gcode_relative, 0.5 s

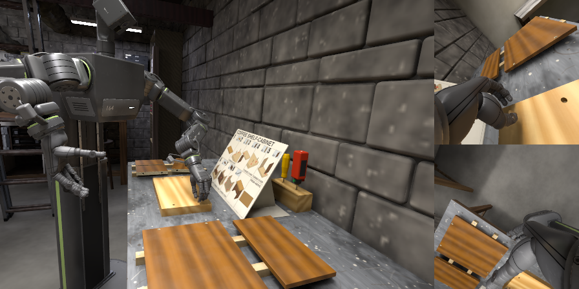R 379 -382 230, 77 48 -42, -36 -22 -91, 81, tips 13 -10 103, 18 89 104, 3 90 105, -11 90 102, -24 88 86. L 468 -7 54, 5 -2 -100, -87 49 -5, 22, tips 13 -22 104, 20 -57 105, 5 -57 105, -8 -34 55, -18 -33 50. Base. Camera 804 -757 406, -34 92 -19, 93 35 5

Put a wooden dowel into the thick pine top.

T2 G91 G1 X-3.9 Y6.2 Z21.4
